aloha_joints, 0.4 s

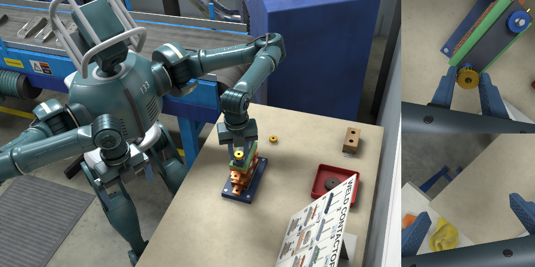R joints 127 42 -99 107 -59 97 -115, 385 -158 277, 0 0 -100, 0 100 0, 110. L joints 107 50 -94 115 -76 94 -147, 398 189 168, 0 0 -100, 54 84 0, 31. Torso joints 366. Base. Camera 1063 -327 1076, -62 37 -69, 59 80 -11
[1.861, 0.868, -1.633, 2.012, -1.335, 1.635, -2.570, 0.28, 2.217, 0.728, -1.725, 1.874, -1.029, 1.697, -1.999, 1.00, 0.366, 0.000, 0.000, 0.000]

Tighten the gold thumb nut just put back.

[1.884, 0.868, -1.659, 2.010, -1.326, 1.623, -2.542, 0.39, 2.218, 0.728, -1.725, 1.874, -1.029, 1.698, -1.999, 1.00, 0.366, 0.000, 0.000, 0.000]
